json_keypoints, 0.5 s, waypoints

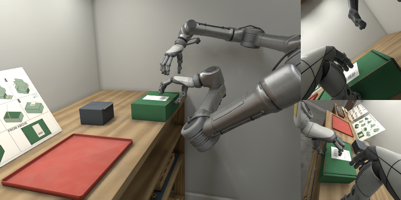R 718 -221 1025, 2 8 -100, 24 97 8, 85, tips 10 1 134, 25 102 135, 6 102 135, -11 102 131. L 663 -78 929, 56 13 -82, -80 -19 -57, 65, tips 12 -10 134, 25 -91 136, 7 -91 135, -11 -91 131. Base. Camera 87 921 1226, 55 -80 -26, -83 -56 -4
{"right": {"points": [716.0, -230.7, 1144.5, 705.4, -272.0, 1020.7, 730.6, -170.7, 1029.0], "thumb": [10.4, 0.7, 134.0], "index": [24.7, 101.7, 135.4], "middle": [6.4, 101.6, 135.0], "ring": [-11.2, 102.0, 131.3]}, "left": {"points": [596.4, -94.0, 1028.0, 629.1, -85.8, 905.2, 697.1, -69.9, 953.8], "thumb": [12.0, -10.0, 133.7], "index": [24.6, -91.3, 135.5], "middle": [6.8, -91.2, 135.2], "ring": [-11.5, -91.3, 131.1]}, "base": [0.0, 0.0, 0.000]}

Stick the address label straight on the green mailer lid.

{"right": {"points": [727.3, -267.4, 1152.7, 712.2, -316.9, 1028.0, 747.6, -198.8, 1038.3], "thumb": [9.2, -9.9, 132.9], "index": [24.7, 111.8, 134.9], "middle": [6.5, 112.4, 135.0], "ring": [-11.2, 113.0, 131.3]}, "left": {"points": [612.8, -88.7, 1026.9, 646.4, -80.8, 904.5, 713.3, -65.2, 952.7], "thumb": [11.7, -10.9, 133.4], "index": [24.6, -91.4, 134.8], "middle": [6.8, -91.4, 135.2], "ring": [-11.4, -91.5, 131.1]}, "base": [0.0, -0.1, 0.000]}
